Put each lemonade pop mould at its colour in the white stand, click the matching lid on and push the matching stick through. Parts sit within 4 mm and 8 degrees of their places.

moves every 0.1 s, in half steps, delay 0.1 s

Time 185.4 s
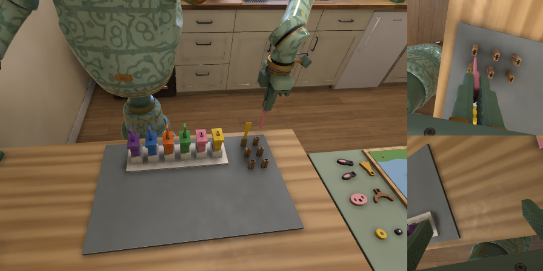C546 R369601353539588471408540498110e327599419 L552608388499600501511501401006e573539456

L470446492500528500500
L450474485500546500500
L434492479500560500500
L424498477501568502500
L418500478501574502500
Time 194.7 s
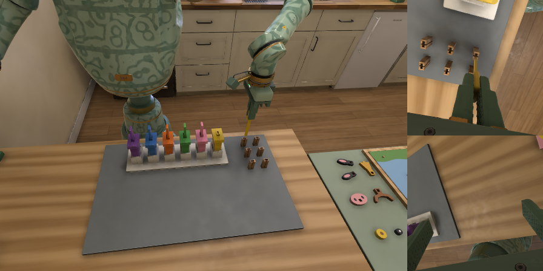C546 R369601353539588471408540498110e327599419 L541615386500600501484499599006e573543448

L478414490500460500500
L468436488501444502500
L462464484501434502500
L459486481500428500500
L457496482500426500500
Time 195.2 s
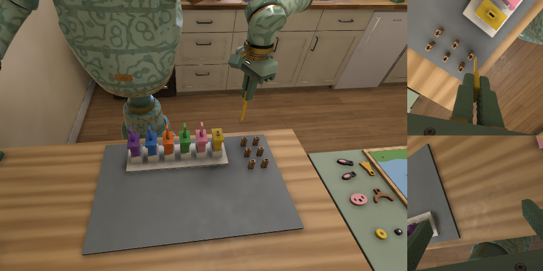C546 R369601353539588471408540498110e327599419 L533600383499600501436499577006e573549443

L457500482500426500500
L457502482500424500500
L458500484500424500500
L460500483500428500500
L462500484499432498500
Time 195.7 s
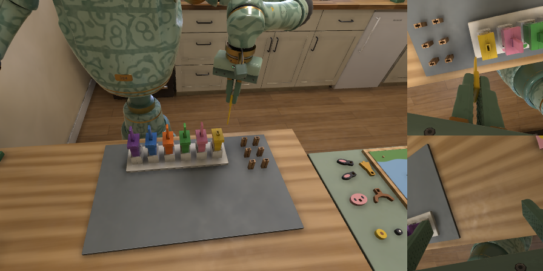C546 R369601353539588471408540498110e327599419 L521600378499600500402499518006e570558431

L471506489500446500500
L480512494500464500500
L489518496500482500500
L497522499500494500500
L500514500500498500500
